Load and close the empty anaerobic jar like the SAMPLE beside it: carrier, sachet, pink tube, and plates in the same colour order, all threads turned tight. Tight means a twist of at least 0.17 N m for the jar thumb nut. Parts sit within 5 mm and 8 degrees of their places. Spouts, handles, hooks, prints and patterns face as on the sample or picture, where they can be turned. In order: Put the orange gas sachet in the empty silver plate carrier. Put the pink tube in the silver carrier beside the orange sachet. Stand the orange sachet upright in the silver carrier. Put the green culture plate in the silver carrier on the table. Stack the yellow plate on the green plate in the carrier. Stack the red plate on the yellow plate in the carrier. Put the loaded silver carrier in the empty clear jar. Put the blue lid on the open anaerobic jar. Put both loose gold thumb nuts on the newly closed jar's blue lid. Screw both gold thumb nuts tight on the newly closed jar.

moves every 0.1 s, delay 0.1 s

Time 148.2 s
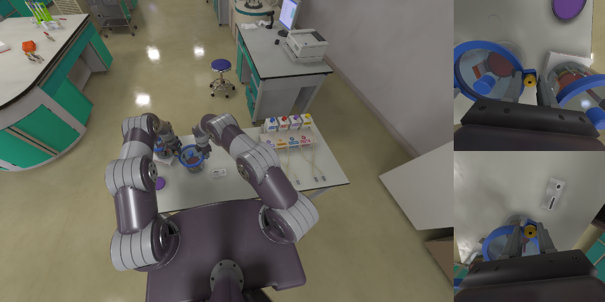C558 R465708374500600500563500422023e494601334 L422708376500600500404500529022e431598331

R501499499500545500500 L501498499500534500500
R501499499500554500497 L501499499500541500500
R501499499500558501500 L501499499500544501500
R501499498500558501500 L501499499500544501500
R501499498500558500500 L501499499500544501500
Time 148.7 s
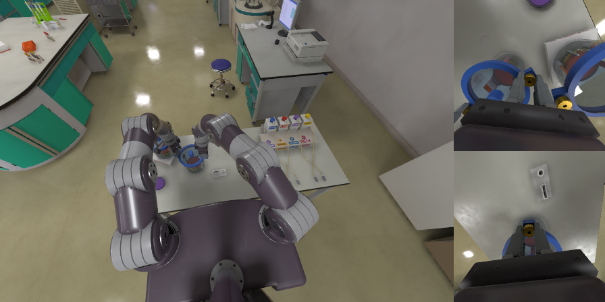C558 R465708374499600501482501402023e494601334 L422709376500600500442500581023e431598331

R501499498500558500500 L501499499500544500500
R501499499500558500500 L501499499500544500500
R501499499500558501500 L501499499500544501500
R501499499500558501500 L501499499500544501500
R501499499499558501500 L501499499500545501500
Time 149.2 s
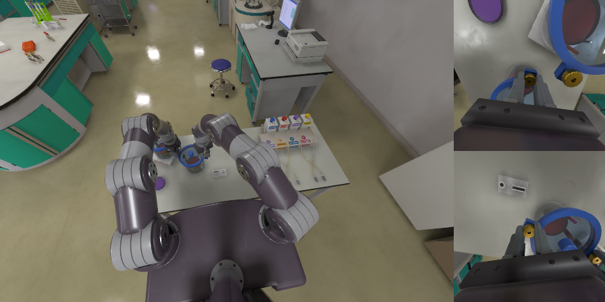C558 R465708374500600501406500467023e494601334 L422709376500600500517500598023e431598331

R500499499499558500500 L501499499500544500500
R500499499500558500500 L501499499500544500500
R500499499500558500500 L501499499500544500500
R500499499500554501500 L501499499500541501500
R500499499501535501500 L501499499500526501500
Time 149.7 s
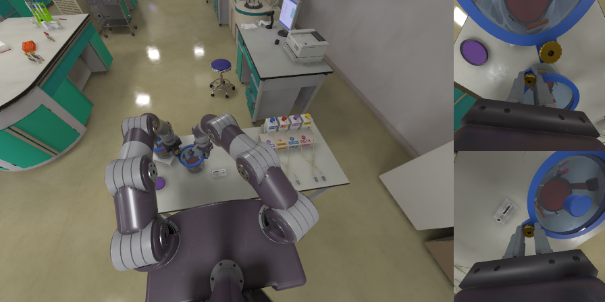C558 R466708374500600500424500565023e494601334 L422709376500600500583500556023e431598331

R500499499501514501500 L501499499500511500500
hold
Re497499505
Re497499505
hold
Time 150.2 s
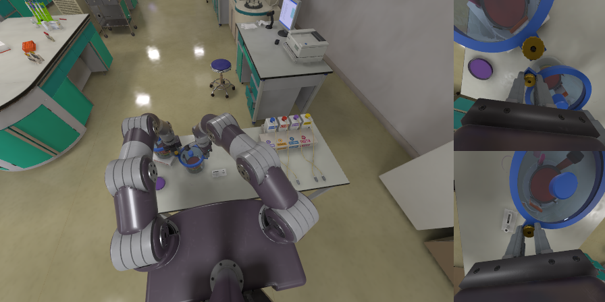C558 R466708374500600500440499580023e494600334 L422709376500600500591500542023e431598331

hold
R500499499500476500510 L501499499500476500510
R500499499500453500500 L501499499500453500500
R500499499500442500500 L501499499501443500500
R500499499500442500500 L501498499501442500500
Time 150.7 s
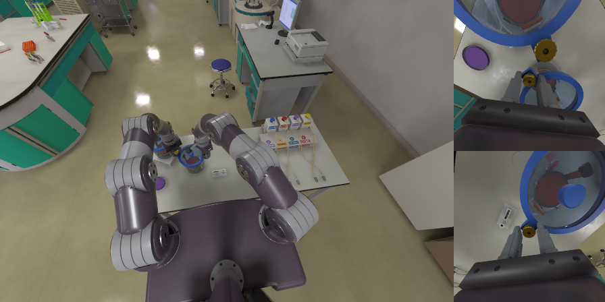C558 R465708374500600500412500548033e494600334 L422709376500600500565500576033e431598331

R501499499500442500500 L501498499501442499500
R501499499500442500500 L501499499500442499500
R501499499500442500500 L501499499500442499500
R501499499500442500500 L501499499500442500500
R502499499500442500500 L501499499500442500500
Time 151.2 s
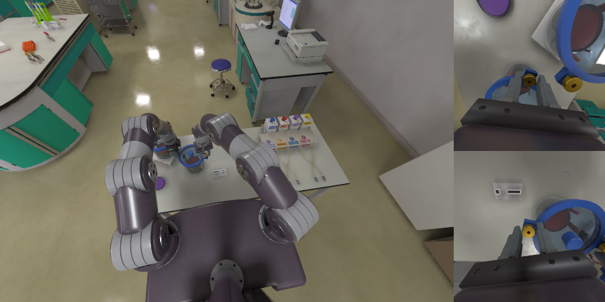C558 R465708374500600500415500448033e494601334 L422708377500600500467500594033e431598331

R502499499500442500500 L502499499500442500500
R501499499500442500500 L501499499501442500500
R501499499500442500500 L501499498501442499500
R501499499501442500500 L501499498501442499500
R501499499501443500500 L501499499500443499500
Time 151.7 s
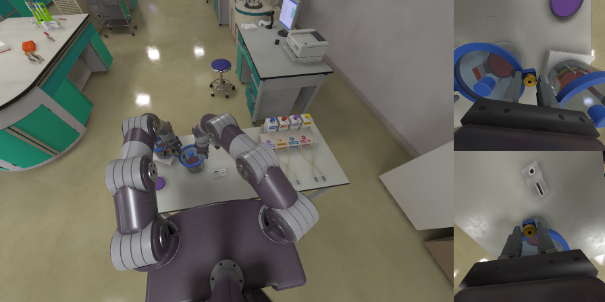C558 R465708374500600500503500400033e494601334 L422709376500600501402500518033e431598330

R501499499500449500500 L501499499500449500500
R501499499500460500488 L501498499500460500488
R501499499500491500500 L501499499500491500500
R501499499500524500500 L501499499500523500500
R501499499500545500500 L501499499500545500500
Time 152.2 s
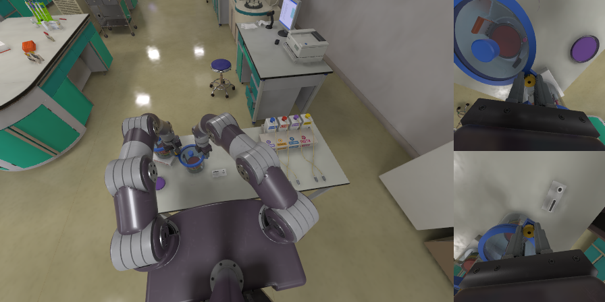C558 R465708374500600500549500413023e494601334 L422709376500600500405500470023e431599331

R501499499500554500500 L501499499500555500497
R501499499500558501500 L501499499500558501500
R501499499500558501500 L501499499500558501500
R501499499500558500500 L501499499500558501500
R501499498500558500500 L501499499500558501500
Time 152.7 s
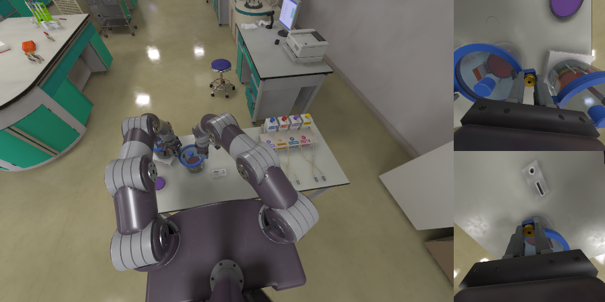C558 R465708374499600501462500408023e494601334 L422709376500600500418500557023e431599330

R501499498500558500500 L501499499500558501500
R501499498500558500500 L502499499500558501500
R500499499500558501500 L501499498500558501500
R500499499500558501500 L501499498500558501500
R500499499500558501500 L501499498499558501500
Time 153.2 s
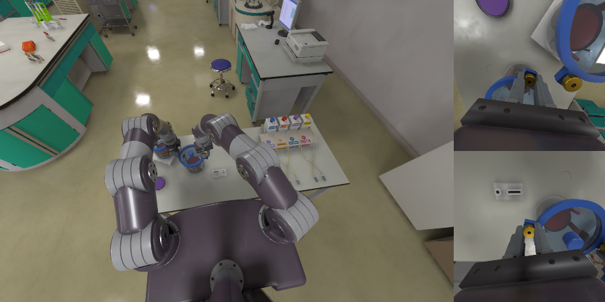C558 R465708374500600501400500498023e494601334 L422709376500600501519499598023e431599330

R500499499500558500500 L502499498499558501500
R500499499500558501500 L502499498500558500500
R500499499500554501500 L502499498500554500500
R500499499500535501500 L501499498500535500500
L501499498500514500500
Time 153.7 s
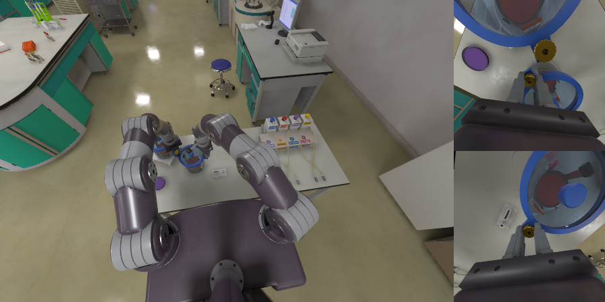C558 R466708374500600500437500578023e494601334 L422709376500600501590500544023e431599330

hold
R500499499500500500500
Re498499504 Le501500505
hold
hold
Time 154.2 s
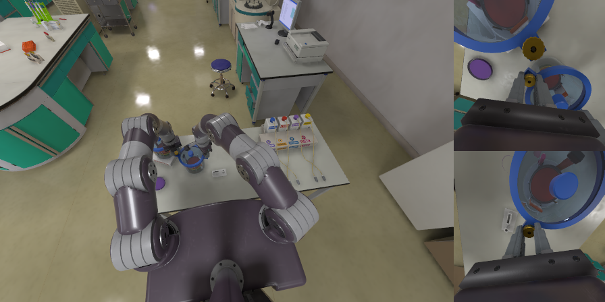C558 R466708374500600500439500579023e493600335 L422709376500600501591500542023e431598331

hold
R500499499500488501510 L502499499500487500510
R500499499500474501500 L502499499500473500500
R500499499500459500500 L501499499500459500500
R501499499501449500500 L500499499500450500500
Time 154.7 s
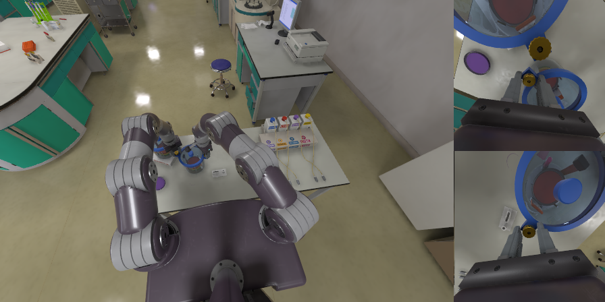C558 R465708374500600500417500555033e494600335 L422709376500600500571500570033e431598331

R501499499500444500500 L501499499500445500500
R501499499500444500500 L501498499500444500500
R501499499500444500500 L501498499501444500500
R501499499500444500500 L501499499501444500500
R501499499500444500500 L501499499500444499500
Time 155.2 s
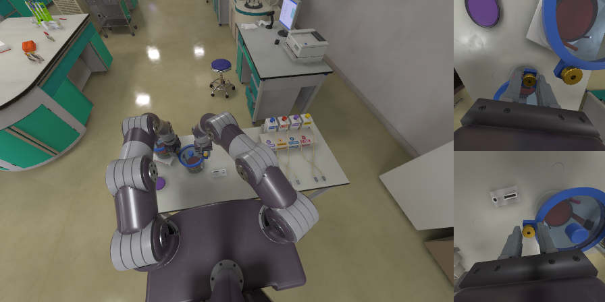C558 R465708374500600500409500459033e494600334 L422709376500600500479499598033e431598331

R501499499500444500500 L501499499500444499500
R501499499500444500500 L501499499501443500500
R501499499500446500500 L501499499501446500500
R501499499501455500500 L501499499500455499500
R501499499501469500482 L501499499500469499482
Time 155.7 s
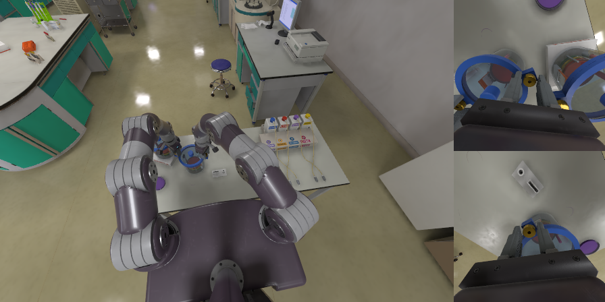C558 R465708374500600500474500403033e494600334 L422709376500600501411500545033e431598331

R501499499500493500500 L501499499500492500500
R501499499500517500500 L501498499500515500500
R501499499500537500500 L501498499500535501500
R501499499500549501500 L501498499500546501500
R501499499500554501500 L501499499500551501500
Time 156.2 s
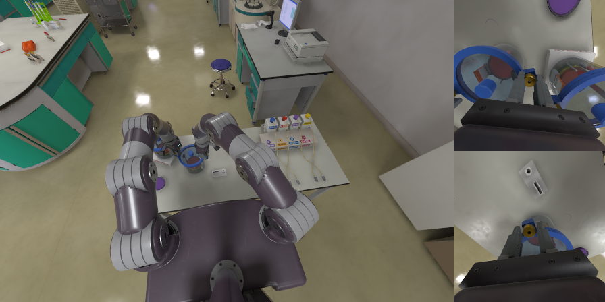C558 R465708374500600501449500414024e494600334 L422709376500600500425500566022e431598331

R501499499500555500500 L501499499500551501490
R501499499500556500500 L501499499500552501500
R501499499500555501500 L501499499500552501500
R501499499500555501500 L501499499500551501500
R500499499500553501500 L501499499500549501500
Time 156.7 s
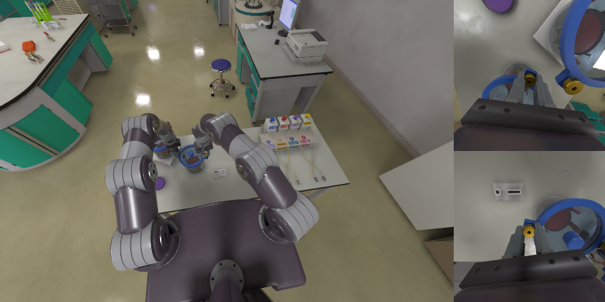C558 R465708374500600501401500486024e494600334 L422709376501600500498500600022e431599331

R500499498500545501500 L501499499500542501500
R500499499500535501500 L501499499500533501500
R500499499500527501500 L501499499500525501500
R499499499500521501500 L501499499500521501500
R499499499500518501500 L501498499500519500500
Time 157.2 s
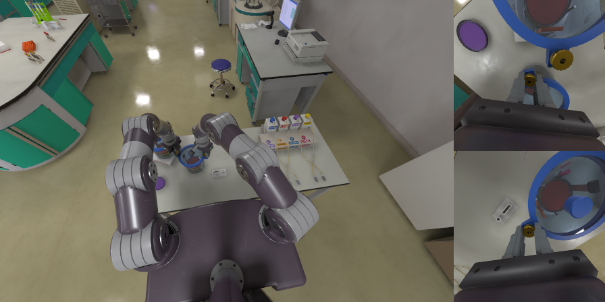C558 R466708374500600500415500552024e494600334 L422709377500600500558500582022e431599331

R499499499500516501500 L501499499500517500500
R499499500500511501500 L501498498500510500500
L501498498500504500500
hold
hold
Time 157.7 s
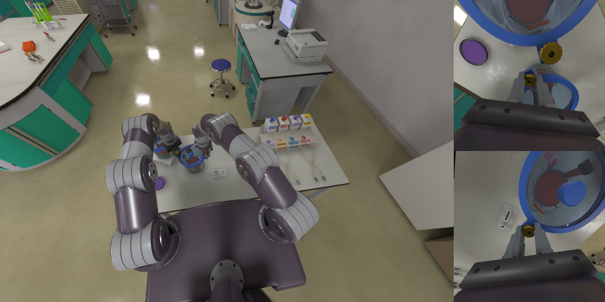C558 R465708374500600500426500568024e494600334 L422709377500600500572500569022e431599331

R500499500501512500500
R500499500501523500500
R500499500500518500500
R500499500500507501500
hold
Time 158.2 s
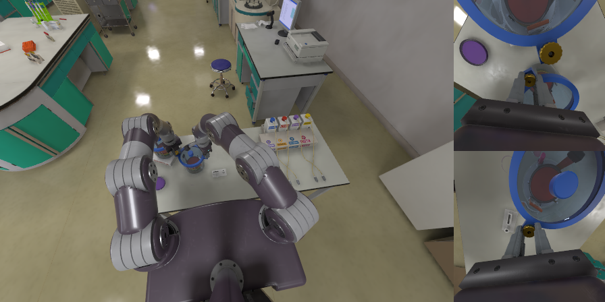C558 R466708374500600500442500582024e494601334 L422709377500600500572500569022e431599331

hold
R501499499500500500500
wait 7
R501499499500499500510
R500499499501490500509
R500499500501477500500
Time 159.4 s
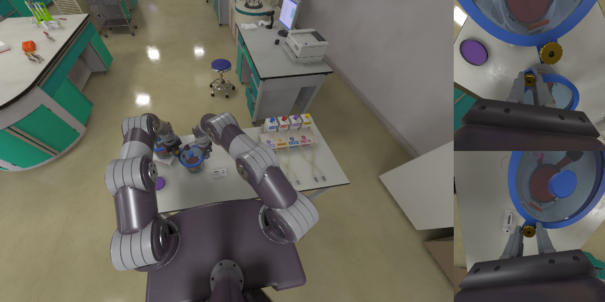C558 R466708374500600500438500579033e494600334 L422709376500600500572500569022e431598331

R500499499501463501500
R501499499500455501500
R502499499500459500500
R502499499500471500482
R501499499500495500500
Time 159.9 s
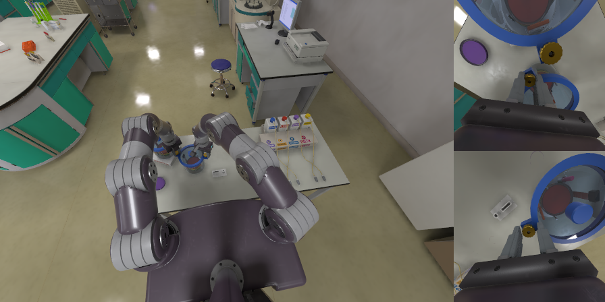C558 R465708374500600500403499525024e494600334 L422709376500600500572500569022e431598331

R500499499500514500500
R500499499500515500500
hold
R500498499
hold
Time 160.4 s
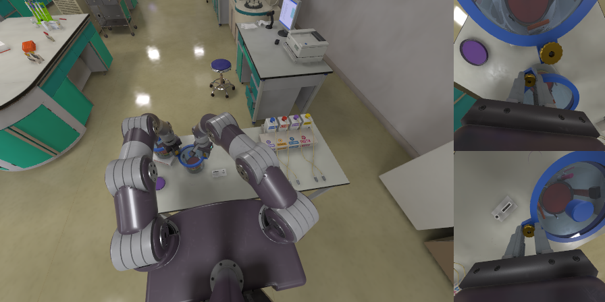C558 R465708374500600500407500538023e494601334 L422709376500600500572500569022e431599331

R500498499500503501500
R500498499500510501500
R500498499501517500500
R500498499501522500500
R500499499500522500500
R500499500500515501490
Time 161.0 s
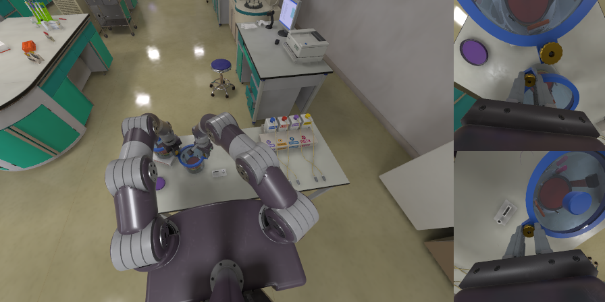C558 R466708374500600500419500559023e494601334 L422709376500600500572500569022e431599331

hold
hold
hold
hold
R501499499500500500500
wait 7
R501499499500500500518 L502499499500501500518
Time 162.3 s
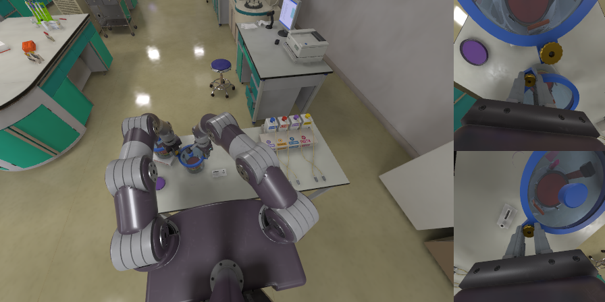C558 R466708374500600500424500565022e494601334 L422709376500600500572500569022e431599331

hold
hold
L501498499
R501497499 L501497499
R501492499501502501500 L501492499
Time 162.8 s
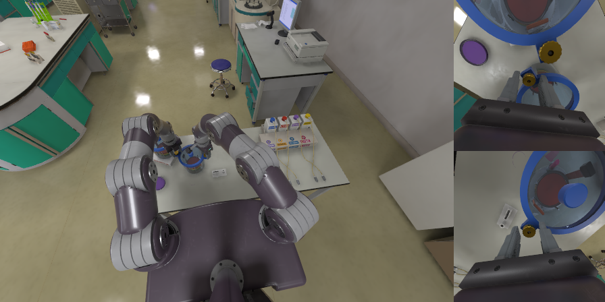C558 R465708374500600500424500565040e494601334 L422709376500600500573500568040e431598331

R501484499 L500485498500499500500
R504475497500500500500 L498475495500498500500
R509470494500496500500 L494469491500496500500
R520472487500491500500 L487471483500491500500
R529476482500487500500 L480476475500487500500
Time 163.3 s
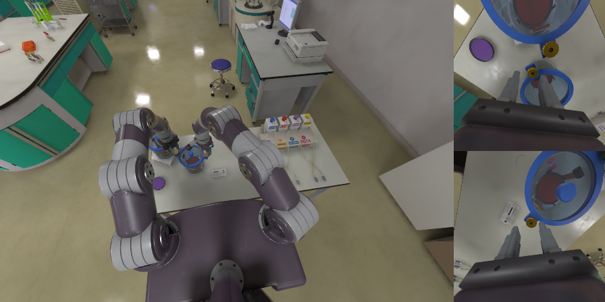C558 R469697372499600501421499561040e497588332 L419697373500600501568500573040e429587327

R533479480500486499500 L477479472500486500500
R530482482499487499500 L479481473500487500500
R523487486499489499500 L484486479499490500500
R516491491499493500500 L489491486499493500500
R509496496500497500500
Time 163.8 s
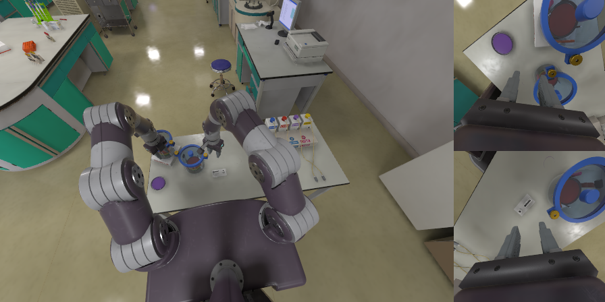C557 R482688365499600501410499543040e504575329 L409689362500600501552499586040e424577320

hold
hold
hold
hold
hold
hold
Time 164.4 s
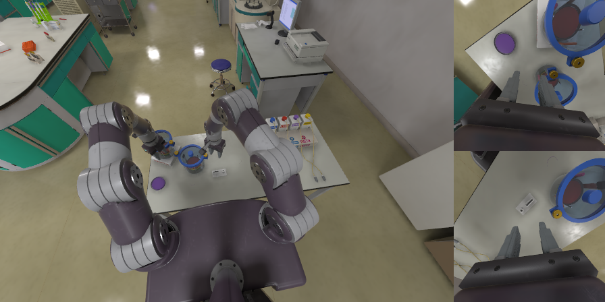C558 R483688364499600501410499543040e504574328 L409689362500600500551500586040e423577320

R501499499
hold
hold
hold
hold
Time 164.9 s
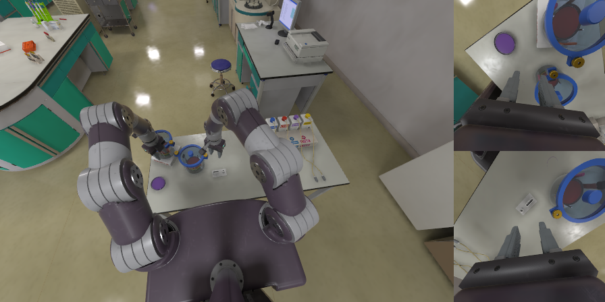C558 R482688364499600501410499543040e504574328 L409689362500600500551500586040e423577320

hold
hold
hold
hold
hold
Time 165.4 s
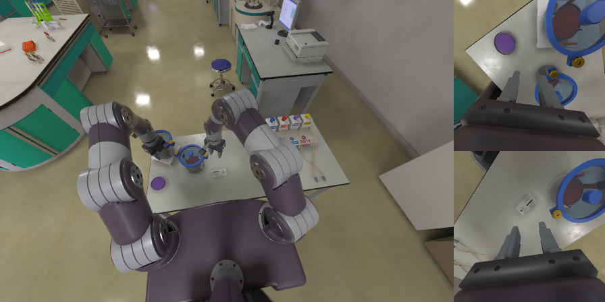C558 R482688364499600501410499543040e504574328 L409689362500600500551500586040e423577320

done
